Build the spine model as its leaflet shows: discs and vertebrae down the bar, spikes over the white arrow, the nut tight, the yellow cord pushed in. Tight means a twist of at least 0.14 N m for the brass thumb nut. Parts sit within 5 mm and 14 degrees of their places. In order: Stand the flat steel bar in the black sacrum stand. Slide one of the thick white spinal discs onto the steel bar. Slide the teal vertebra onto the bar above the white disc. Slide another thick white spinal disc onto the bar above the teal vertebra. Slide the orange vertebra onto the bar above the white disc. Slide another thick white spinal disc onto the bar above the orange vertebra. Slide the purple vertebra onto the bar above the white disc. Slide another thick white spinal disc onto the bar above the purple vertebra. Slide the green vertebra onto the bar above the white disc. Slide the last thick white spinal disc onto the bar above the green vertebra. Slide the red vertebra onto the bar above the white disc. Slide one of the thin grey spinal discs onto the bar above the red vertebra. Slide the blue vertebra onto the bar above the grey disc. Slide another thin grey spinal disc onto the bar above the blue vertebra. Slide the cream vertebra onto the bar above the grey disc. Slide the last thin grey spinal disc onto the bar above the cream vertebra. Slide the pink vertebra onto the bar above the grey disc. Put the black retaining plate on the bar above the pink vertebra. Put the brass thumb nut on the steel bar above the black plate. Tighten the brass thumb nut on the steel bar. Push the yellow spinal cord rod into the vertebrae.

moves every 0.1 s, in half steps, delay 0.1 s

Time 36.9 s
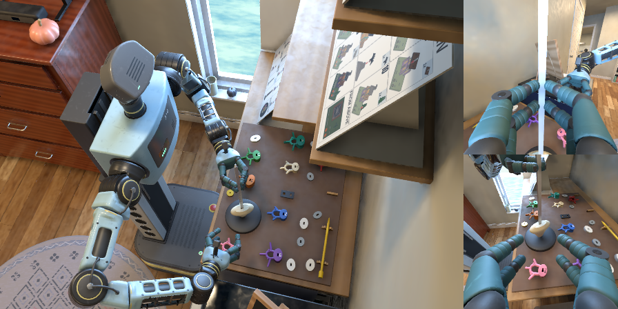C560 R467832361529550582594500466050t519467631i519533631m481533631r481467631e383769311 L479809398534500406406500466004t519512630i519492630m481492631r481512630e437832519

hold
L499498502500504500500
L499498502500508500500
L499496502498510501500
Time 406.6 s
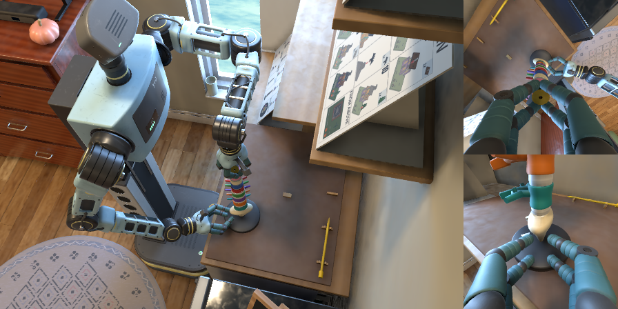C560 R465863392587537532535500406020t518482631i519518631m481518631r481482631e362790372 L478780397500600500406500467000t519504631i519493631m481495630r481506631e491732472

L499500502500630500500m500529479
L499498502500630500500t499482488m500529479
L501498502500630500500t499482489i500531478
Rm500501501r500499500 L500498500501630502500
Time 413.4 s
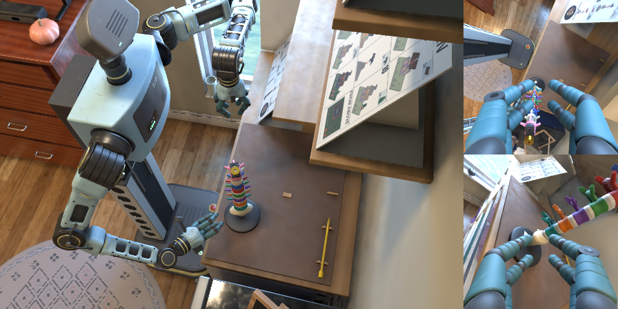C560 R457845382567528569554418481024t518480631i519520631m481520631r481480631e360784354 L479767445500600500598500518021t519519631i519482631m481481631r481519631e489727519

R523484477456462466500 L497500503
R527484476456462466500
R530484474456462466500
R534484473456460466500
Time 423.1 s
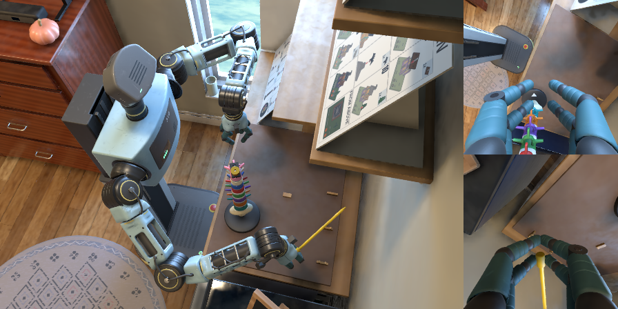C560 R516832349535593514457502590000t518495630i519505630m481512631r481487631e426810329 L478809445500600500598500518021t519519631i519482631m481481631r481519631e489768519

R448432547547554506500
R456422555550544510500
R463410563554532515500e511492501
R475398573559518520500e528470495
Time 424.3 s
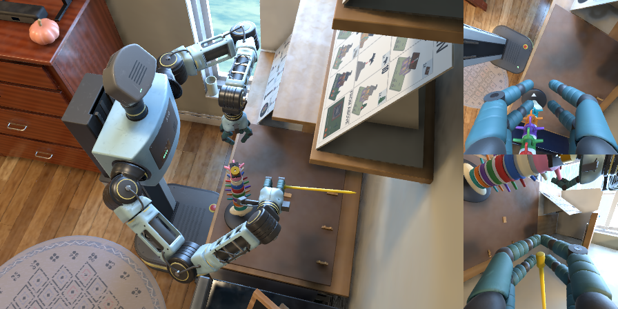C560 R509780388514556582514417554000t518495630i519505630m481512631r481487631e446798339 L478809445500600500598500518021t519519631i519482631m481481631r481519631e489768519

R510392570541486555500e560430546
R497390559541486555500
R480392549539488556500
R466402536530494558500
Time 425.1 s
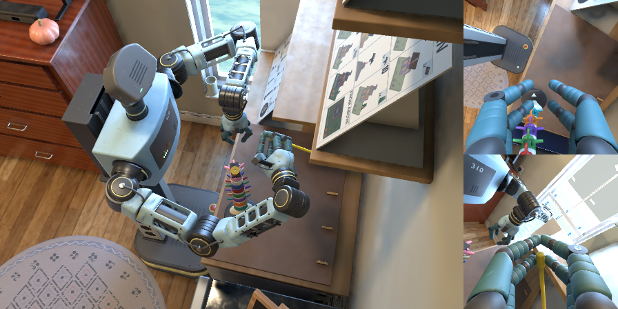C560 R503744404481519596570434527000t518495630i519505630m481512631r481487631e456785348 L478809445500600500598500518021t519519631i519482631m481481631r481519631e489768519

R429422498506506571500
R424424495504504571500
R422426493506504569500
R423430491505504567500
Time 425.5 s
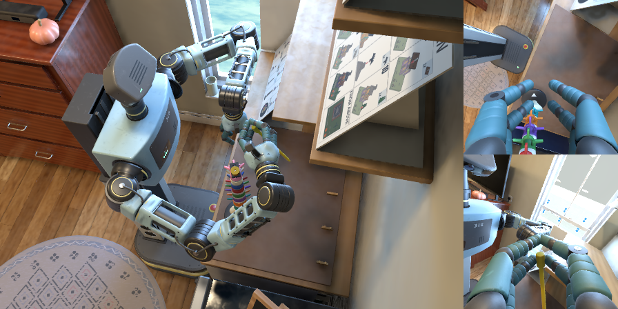C560 R491730404479508597592469523000t518495630i519505630m481512631r481487631e454785343 L478809445500600500598500518021t519519631i519482631m481481631r481519631e489768519

R430436491505504561500
R445450494504502548500
R460466496503502534500
R477480498501502520500
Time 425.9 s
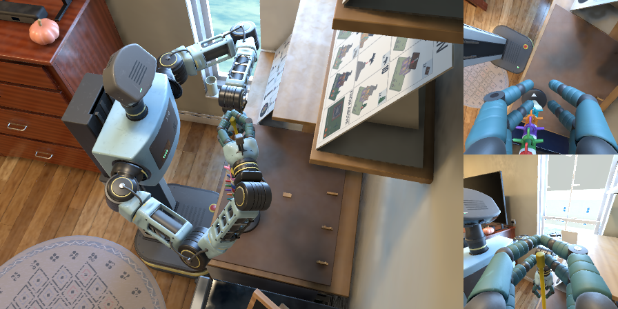C560 R480720403480498598598502520000t518495630i519505630m481512631r481487631e451785339 L478809445500600500598500518021t519519631i519482631m481481631r481519631e489768519

hold
hold
hold
R496508501
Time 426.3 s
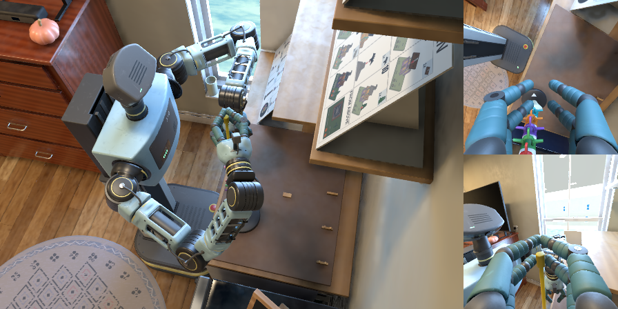C560 R478718402481497598598508519000t518495630i519505630m481512631r481487631e450785338 L478809445500600500598500518021t519519631i519482631m481481631r481519631e489768519

R496516501
R498524501501500498500
R498530501501500496500
R498528501
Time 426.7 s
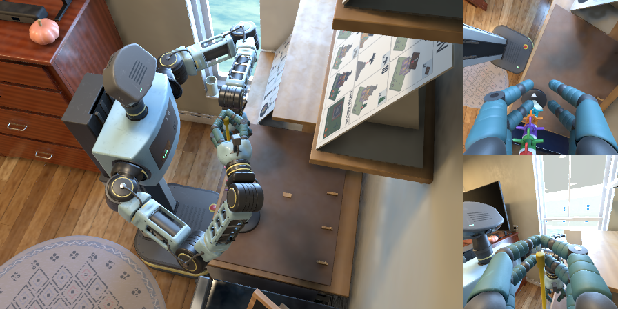C560 R478721402481496598598507519000t518495630i519505630m481512631r481487631e449788338 L478809445500600500598500518021t519519631i519482631m481481631r481519631e489768519

R498522501
hold
hold
hold
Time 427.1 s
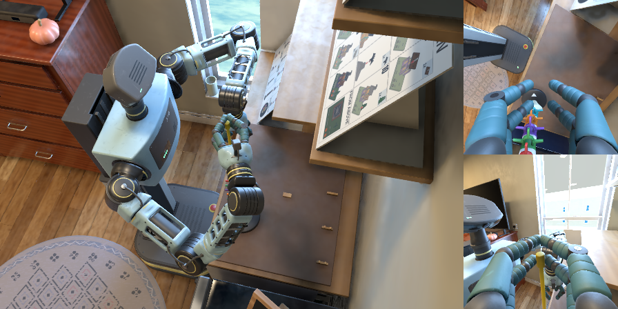C560 R478725402481496598598506519000t518495630i519505630m481512631r481487631e448791337 L478809445500600500598500518021t519519631i519482631m481481631r481519631e489768519

R497500503
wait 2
R498502501
R498504501
R498506499
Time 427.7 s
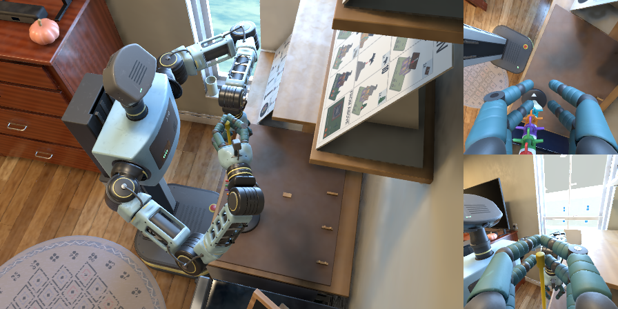C560 R478725402481497598598506519000t518495630i519505630m481512631r481487631e448791337 L478809445500600500598500518021t519519631i519482631m481481631r481519631e489768519

R496508499499500498500
R496510499
R496512501
R496512501
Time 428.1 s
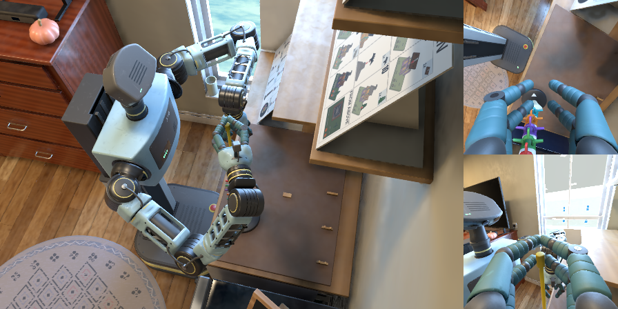C560 R478727402481497598598505519000t518495630i519505630m481512631r481487631e447792337 L478809445500600500598500518021t519519631i519482631m481481631r481519631e489768519

R498512501
R498512501
R498512501
R496512501
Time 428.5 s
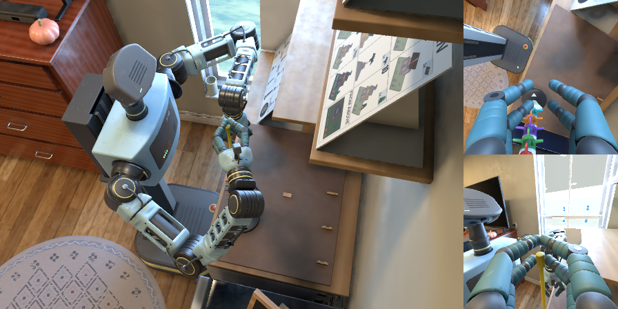C560 R478729402481497598598506519000t518495630i519505630m481512631r481487631e447794337 L478809445500600500598500518021t519519631i519482631m481481631r481519631e489768519

R496510501
R496508501
R498504501
R499502502
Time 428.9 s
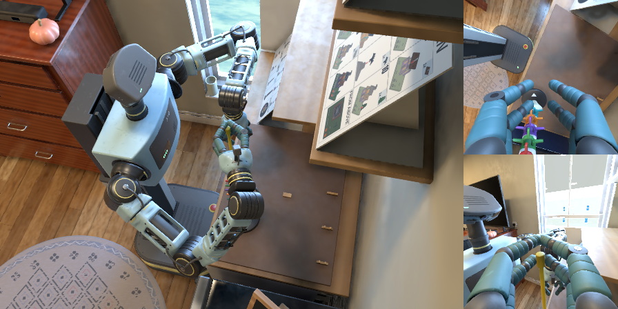C560 R478731402481497598598505519000t518495630i519505630m481512631r481487631e446795337 L478809445500600500598500518021t519519631i519482631m481481631r481519631e489768519

hold
hold
hold
R496514501
R496532501
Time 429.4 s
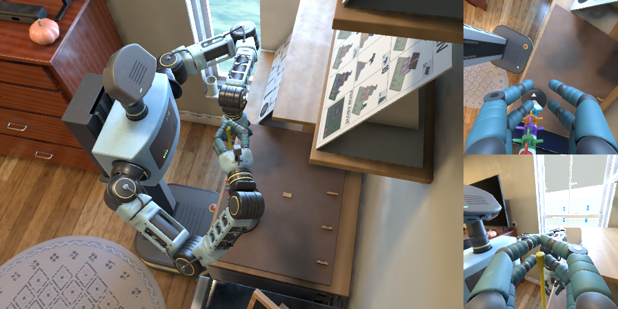C560 R478731402481497598598505519000t518495630i519505630m481512631r481487631e446796337 L478809445500600500598500518021t519519631i519482631m481481631r481519631e489768519

R498556499
R498574499
R498588501
R496594501
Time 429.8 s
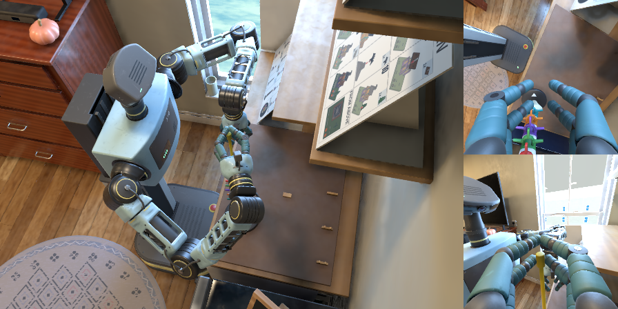C560 R478742402482497598598505519000t518495630i519505630m481512631r481487631e440805337 L478809445500600500598500518021t519519631i519482631m481481631r481519631e489768519

R496594501
R498594501
R498590501
R498582501
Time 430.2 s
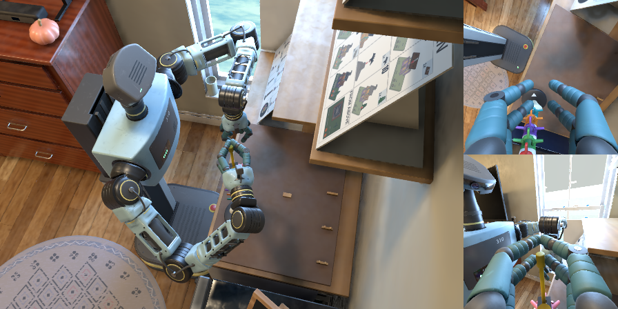C560 R478759402482496598598505519000t518495630i519505630m481512631r481487631e432814338 L478809445500600500598500518021t519519631i519482631m481481631r481519631e489768519

R499564502
R497546503
R496526501
hold
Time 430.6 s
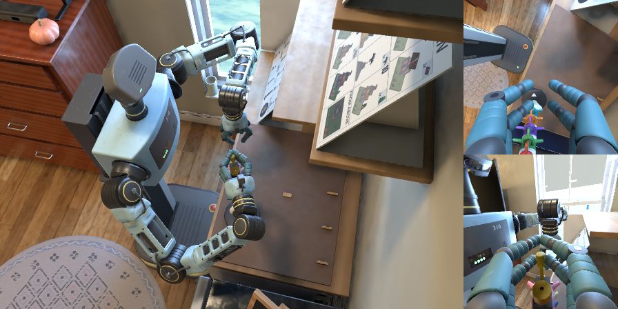C560 R478770402481496598598506519000t518495630i519505630m481512631r481487631e428819339 L478809445500600500598500518021t519519631i519482631m481481631r481519631e489768519

R498502501
hold
hold
hold
R498502501
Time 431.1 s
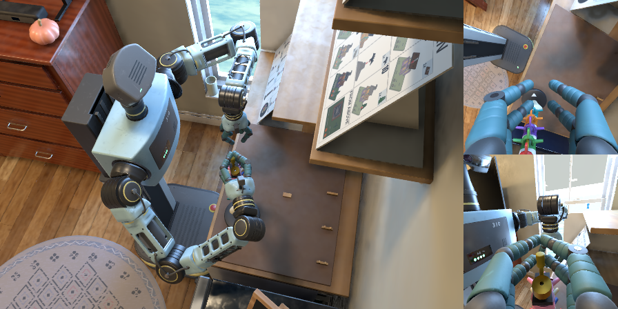C560 R478771402481497598598506519000t518495630i519505630m481512631r481487631e428819339 L478809445500600500598500518021t519519631i519482631m481481631r481519631e489768519

R498504501
R498508501
R498510501
R496512501
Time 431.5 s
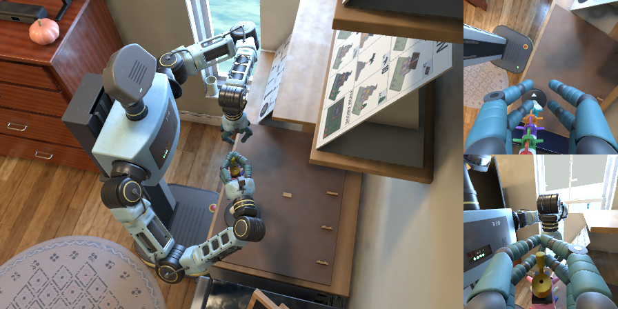C560 R478772402481497598598506519000t518495630i519505630m481512631r481487631e427819339 L478809445500600500598500518021t519519631i519482631m481481631r481519631e489768519

R497512503
R497512503
R498512501
R498512501
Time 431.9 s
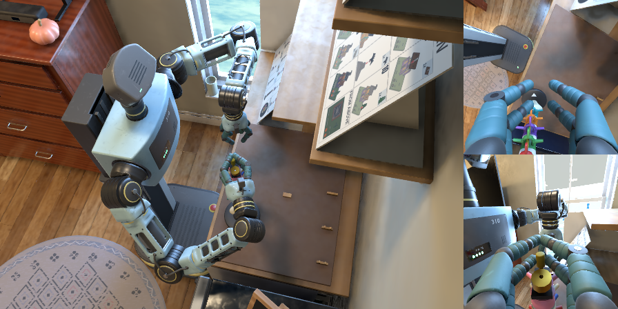C560 R478774402481497598598505519000t518495630i519505630m481512631r481487631e426820339 L478809445500600500598500518021t519519631i519482631m481481631r481519631e489768519

R498512501
R498512501
R498512501
R498512501
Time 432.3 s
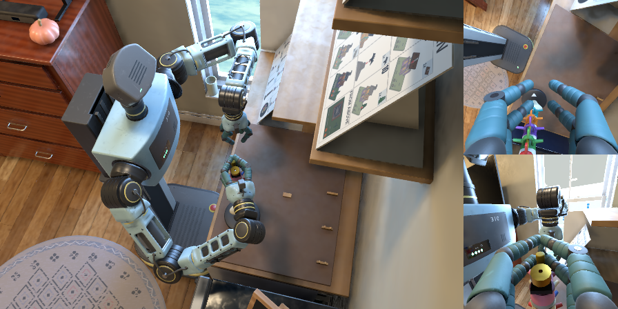C560 R478777402481497598598505519000t518495630i519505630m481512631r481487631e425821339 L478809445500600500598500518021t519519631i519482631m481481631r481519631e489768519

R498510501
R496508501
hold
R498500501
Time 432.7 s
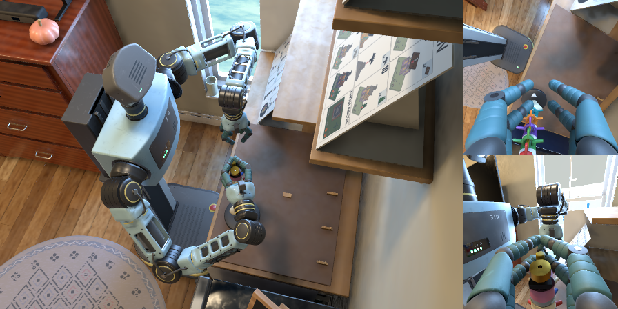C560 R478778402481497598598505519000t518495630i519505630m481512631r481487631e424821339 L478809445500600500598500518021t519519631i519482631m481481631r481519631e489768519

hold
hold
R498500501
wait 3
Rt500508495i500485491m500480490r500520490
Rt500498499i500498498m500493496r500508496
Rt500487501i500513501m500506499r500495499
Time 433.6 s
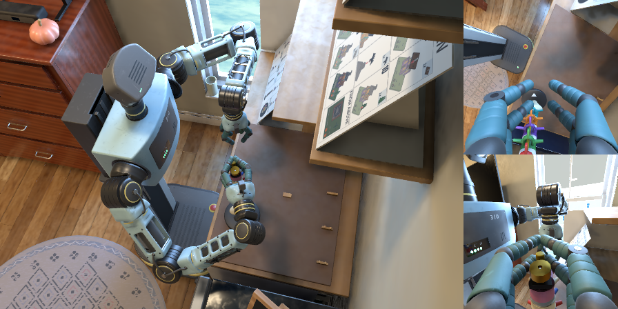C560 R478778402481497598598505519000t518494629i519505629m481512631r481487631e424821339 L478809445500600500598500518021t519519631i519482631m481481631r481519631e489768519

Rt500484502i500517502m500509500r500491500
Rt500487502m500510500r500490501
Rr500493501
Rm500503500r500497500
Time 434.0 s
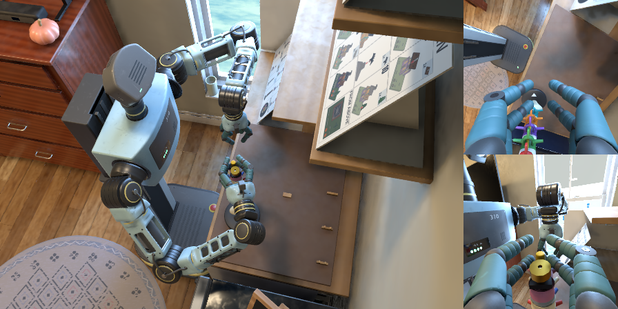C560 R478778402481497598598506519024t518479631i519519631m481521631r481479631e424821339 L478809445500600500598500518021t519519631i519482631m481481631r481519631e489768519

hold
R499488496
R499472490
R504458468
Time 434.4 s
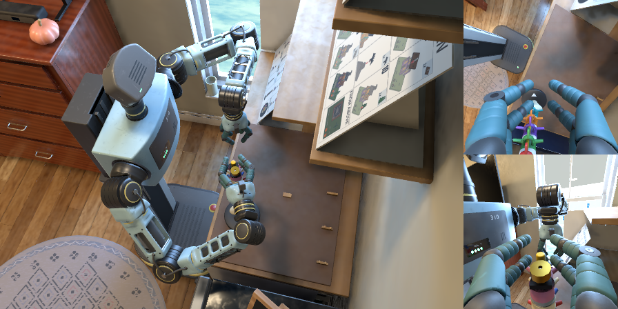C560 R478776401481497598598506519027t518478631i519522631m481523631r481478631e425820339 L478809445500600500598500518021t519519631i519482631m481481631r481519631e489768519

R510452442
R514454420
R514462410
R512472418
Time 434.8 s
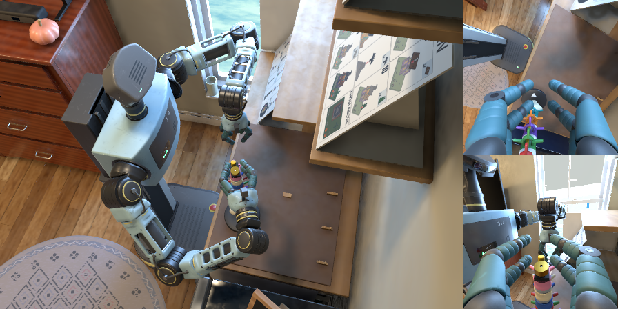C560 R480768389481497598598506519027t518478631i519522631m481523631r481478631e428815335 L478809445500600500598500518021t519519631i519482631m481481631r481519631e489768519

R509482438
R504488462
hold
hold
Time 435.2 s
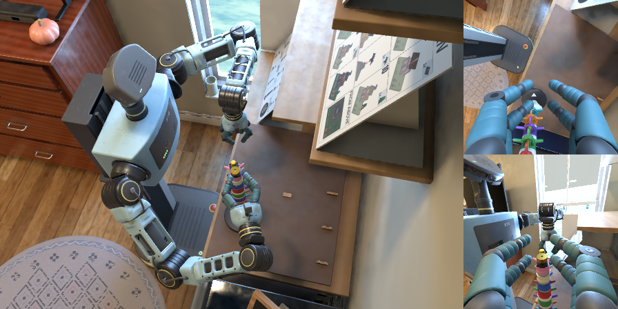C560 R482766380481497598598506519027t518478631i519522631m481523631r481478631e430811333 L478809445500600500598500518021t519519631i519482631m481481631r481519631e489768519

hold
hold
hold
hold
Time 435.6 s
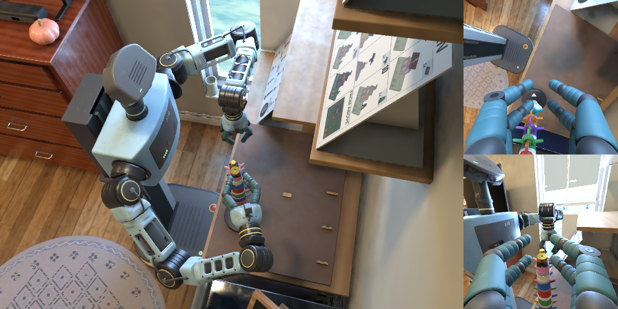C560 R482766380481497598598506519027t518478631i519522631m481523631r481478631e430811333 L478809445500600500598500518021t519519631i519482631m481481631r481519631e489768519

hold
hold
hold
hold
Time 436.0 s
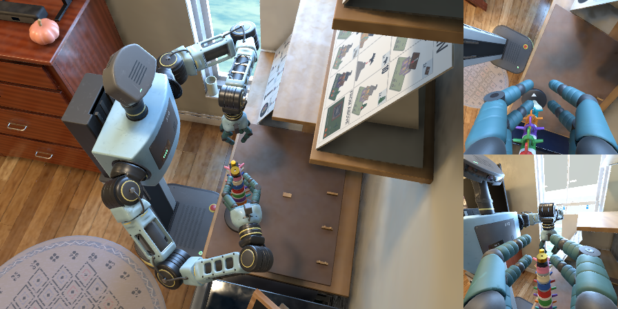C560 R482766380481497598598506519027t518478631i519522631m481523631r481478631e430811333 L478809445500600500598500518021t519519631i519482631m481481631r481519631e489768519

done
